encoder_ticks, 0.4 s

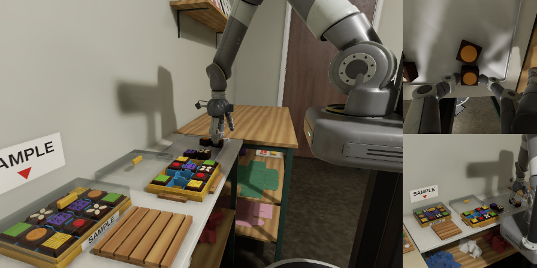R joints 25 34 -7 115 -5 36 50, 479 -259 43, 0 -3 -100, -6 -100 3, 38, tips 0 -32 176, 30 122 159, 0 29 178, -30 122 159. Torso joints 707. Camera 241 657 336, 31 -91 -28, -95 -32 0
2332,2432,1969,3352,1994,2456,2611,38,0,-32,176,30,122,159,0,29,178,-30,122,159,707

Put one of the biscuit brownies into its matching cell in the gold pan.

2331,2423,1967,3352,1990,2466,2609,21,0,-27,175,30,110,168,0,23,176,-30,111,168,707
